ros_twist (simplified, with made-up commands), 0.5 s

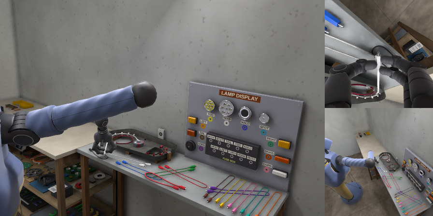R 459 -592 35, 37 -6 -93, 18 98 1, 5, tips 0 -16 159, 15 13 160, -15 12 160. Base. Camera -1272 -596 832, 94 -19 -28, -19 -98 4

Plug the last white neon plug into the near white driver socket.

twist: {linear: {x: 0.006, y: -0.055, z: 0.018}, angular: {x: 0.01, y: 0.19, z: 0.10}}
gripper: {position: 0.000}
thumb: {thumb_x: 0.000, thumb_y: 0.006, thumb_z: -0.004}
index: {index_x: 0.000, index_y: -0.006, index_z: -0.002}
middle: {middle_x: 0.000, middle_y: -0.004, middle_z: -0.002}
cmd_vel: {linear: {x: 0.000, y: 0.000}, angular: {z: 0.000}}
